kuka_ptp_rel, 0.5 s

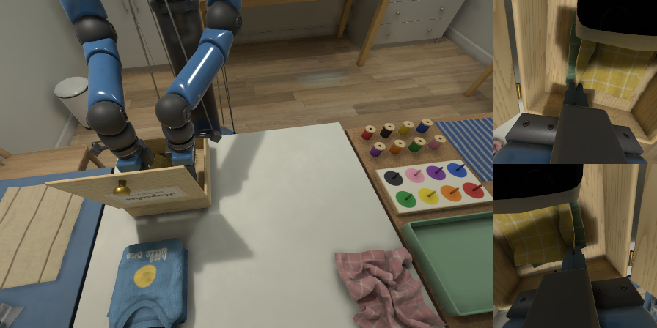R joints -13 7 81 1 -79 -77, 499 -114 48, 14 5 -99, 99 -1 14, 3. L joints -27 13 73 -1 -77 -64, 501 9 48, 14 -5 -99, -99 1 -15, 3. Torso joints 789. Base. Camera 882 146 609, -58 4 -81, 13 99 -4

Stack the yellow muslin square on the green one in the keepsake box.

R: PTP_REL {A1 0.27, A2 1.45, A3 -3.59, A4 0.23, A5 1.81, A6 -0.36}
R: GRIP(4.7)
L: PTP_REL {A1 0.55, A2 1.71, A3 -4.00, A4 0.58, A5 1.64, A6 -0.62}
L: GRIP(2.5)
